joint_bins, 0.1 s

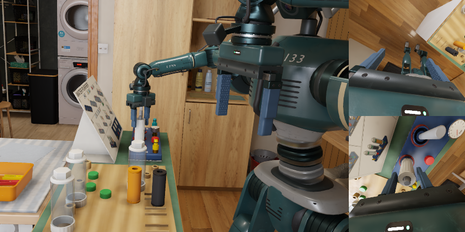R joints 91 111 -104 104 -93 77 -116, 245 -579 131, 0 0 -100, -95 -32 0, 51. L joints 139 50 -115 117 123 -91 60, 362 207 374, 0 0 -100, 0 -100 0, 110. Torso joints 479. Base. Camera 713 658 515, -43 -87 -25, -90 43 7

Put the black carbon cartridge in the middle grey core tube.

128 130 138 130 130 138 128 118 128 128 128 128 128 128 128 255 128 128 128 128
